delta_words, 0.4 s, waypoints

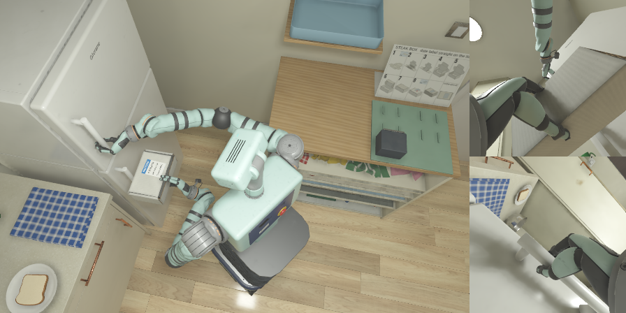R -509 976 531, -98 8 20, -20 0 -98, 4, tips 13 29 105, 18 49 107, 3 42 105. L -322 1246 490, -98 1 20, 1 100 0, 70, tips 13 6 104, 17 -78 107, 4 -77 107. Base. Camera 2250, -1 90 44, 100 1 0

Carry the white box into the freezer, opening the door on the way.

R right 1 away 3 tipaway 0 close 4t505535480i497469484m501490494 L up 1 away 1 tipaway 0 close 15t502467501i499520500m500514498 B501500500
